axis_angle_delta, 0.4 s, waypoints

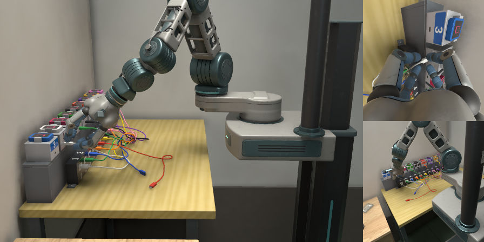R 617 239 136, 71 2 -71, 51 -70 50, 26, tips 0 -22 158, 22 0 158, 0 22 157, -23 0 157. Base. Camera 267 1257 479, 5 -96 -27, -100 -5 0

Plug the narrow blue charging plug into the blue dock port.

position: -3.7 -0.1 2.9; thumb: 0.0 0.0 0.0; index: 0.0 0.0 0.0; middle: 0.0 0.0 0.0; ring: -0.1 0.0 0.1
base: 0.0 0.0 0.0
